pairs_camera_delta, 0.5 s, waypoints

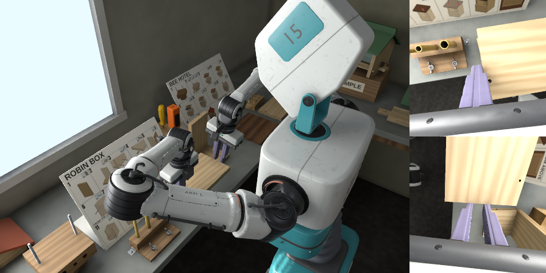R 54 84 1242, -11 69 72, -78 -51 37, 20. L -83 192 1104, -5 71 70, 62 -53 58, 0. Base. Camera 985, -1 -79 -61

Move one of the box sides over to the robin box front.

R: position x=+7 y=+74 z=+39 rotation rx=-1.4 ry=-0.8 rz=+0.8 grip=-1 | L: position x=+19 y=+65 z=+50 rotation rx=+1.7 ry=+1.1 rz=-0.8 grip=+1 | base forward=+0 left=+0 turn_left=+0.0
